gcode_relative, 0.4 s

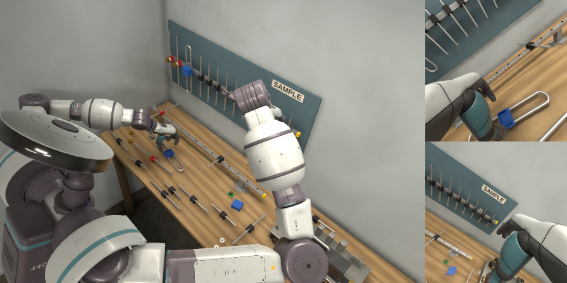R 687 -157 508, 0 0 -100, 100 0 0, 119, tips 21 -14 152, 30 130 154, 6 130 155. L 662 384 80, 4 1 -100, -99 12 -3, 42, tips 22 -15 153, 22 -101 154, 8 -54 93. Base. Camera 10 -599 1211, 51 52 -68, 74 -68 4

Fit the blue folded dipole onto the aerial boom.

T2 G91 G1 X-1.0 Y-0.6 Z-2.1 A0.0 B0.2 C-0.1 S41.6
T2 M100 (thumb) 0.0 -1.2 0.1
T2 M100 (index) 0.0 1.1 0.0
